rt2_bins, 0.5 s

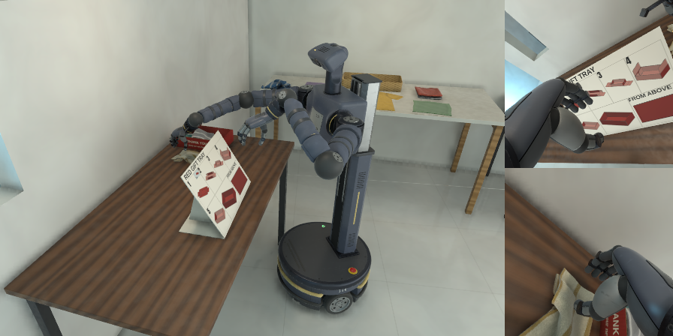R 738 -339 863, 0 -21 -98, 81 -58 13, 50, tips 15 15 125, 21 79 125, 4 79 126, -13 80 122, -28 82 110. L 460 171 1096, 13 -3 -99, -97 22 -14, 52, tips 15 -13 124, 21 -80 125, 4 -80 125, -13 -80 122, -28 -82 110. Base. Camera 753 1400 1703, -20 -84 -50, -97 24 -1

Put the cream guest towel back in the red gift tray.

0 115 129 120 133 143 74 86 128 123 128 128 134 128 128 134 128 128 134 128 128 133 128 128 128 128 128 128 128 117 128 128 128 128 128 128 128 128 128 128 128 128 128 128 128 128 128 128
